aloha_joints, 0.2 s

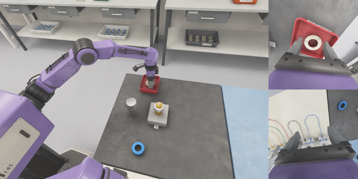R joints 124 -13 55 16 16 -144 85, 587 -27 307, 0 0 -100, 0 100 0, 94. L joints 131 31 -29 62 25 -73 -4, 496 620 36, 0 0 -100, -32 95 0, 72. Torso joints 620. Base. Camera 668 -23 756, -26 59 -76, 94 33 -7
[2.293, 0.543, -0.503, 1.087, 0.428, -1.277, -0.069, 0.77, 2.159, -0.232, 0.968, 0.283, 0.280, -2.515, 1.492, 1.00, 0.620, 0.000, 0.000, 0.000]

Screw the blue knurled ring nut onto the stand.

[2.427, 0.384, -0.570, 1.213, 0.509, -1.348, 0.268, 0.77, 2.158, -0.231, 0.967, 0.282, 0.279, -2.514, 1.490, 1.00, 0.621, 0.000, 0.000, 0.000]
